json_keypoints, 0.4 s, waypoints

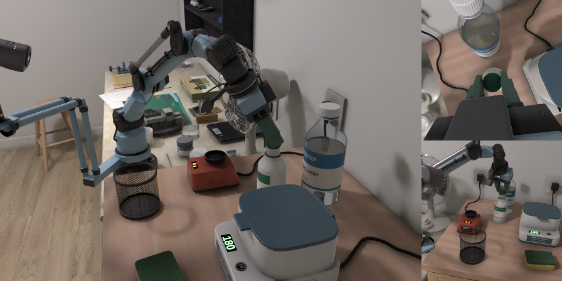R 526 -212 172, 46 20 -87, 40 -91 0, 34. Camera 674 -913 519, -35 82 -45, 93 37 -3
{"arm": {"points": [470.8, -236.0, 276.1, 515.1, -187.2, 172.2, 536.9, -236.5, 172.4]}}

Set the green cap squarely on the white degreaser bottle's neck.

{"arm": {"points": [471.3, -236.1, 264.8, 522.2, -202.7, 160.9, 530.3, -221.0, 160.9]}}
